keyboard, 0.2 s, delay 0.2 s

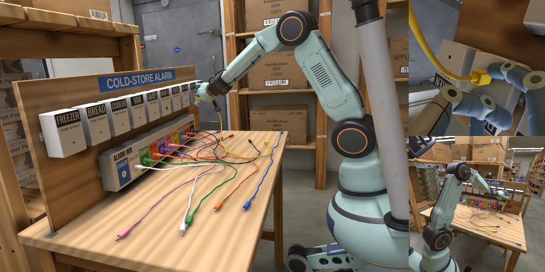R -35 152 1312, -39 28 88, -92 -22 -34, 33, tips 0 28 102, 20 11 147, -19 11 146. Base. Camera 371, -2 26 97, 100 8 0

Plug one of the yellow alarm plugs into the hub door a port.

> d1 r1 s1 k4 j1
